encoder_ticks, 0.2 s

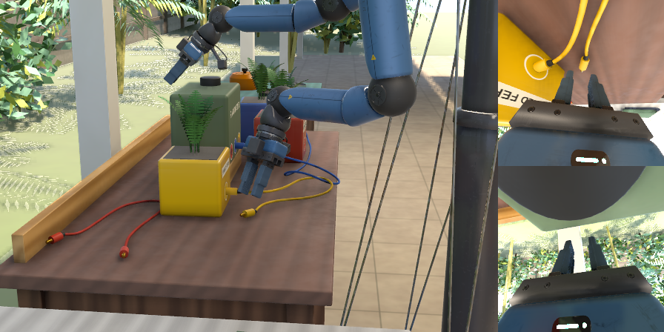R joints -23 52 36 11 -47 -17, 780 111 1083, 55 38 -74, -57 82 0, 30. L joints -6 -19 106 -30 -89 96, 311 301 882, 1 50 -87, -100 3 0, 30. Torso joints 825. Base. Camera -718 1469 1361, 64 -72 -26, -75 -66 -1
1790,2641,2460,2174,1509,1858,30,1976,1827,3250,1711,1036,3138,30,825,0,0,2048

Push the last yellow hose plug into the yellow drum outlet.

1790,2641,2459,2173,1509,1858,30,1989,1824,3205,1712,1093,3142,30,825,0,0,2048
